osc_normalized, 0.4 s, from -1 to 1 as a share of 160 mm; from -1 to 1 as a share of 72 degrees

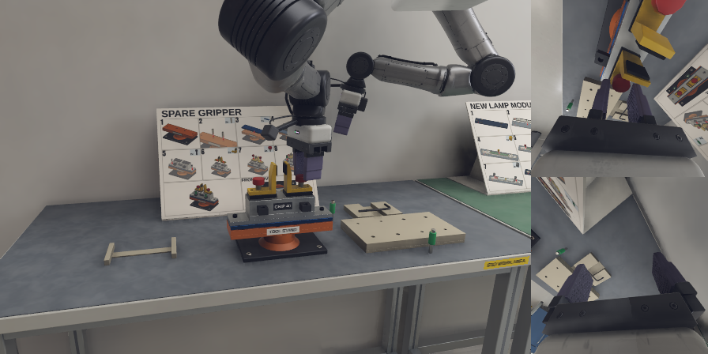R 189 -233 209, 23 0 -97, 0 -100 0, 94. L 252 110 165, 0 0 -100, 59 -80 0, 30. Base. Camera 179 923 392, 19 -94 -28, -98 -20 0

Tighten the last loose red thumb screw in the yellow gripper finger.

[0.000, 0.000, 0.000, 0.000, 0.000, 0.000, -1.00, 0.036, -0.028, -0.004, -0.001, 0.000, 0.432, 1.00, 0.000, 0.000, 0.000]
